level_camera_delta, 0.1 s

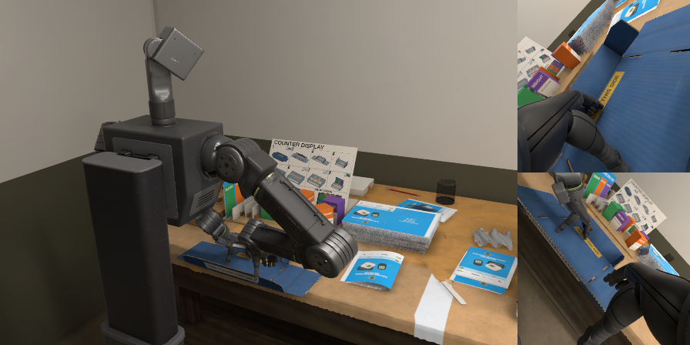R -17 776 1309, 0 100 0, 32 0 95, 81, tips 13 -11 103, 18 88 105, 3 90 105, -11 90 102, -24 88 85. L -103 859 1534, 1 100 1, -85 1 -53, 81, tips 12 9 103, 17 -89 104, 3 -93 103, -11 -91 102, -24 -88 86. Base. Camera 1672, -1 33 95, 100 3 0

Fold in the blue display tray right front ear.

R494519439508499497500t500500500i500501500m500499499l500500500 L499505499499500501500t500500501i500501501m501503501r500501501l500500500 B500500500
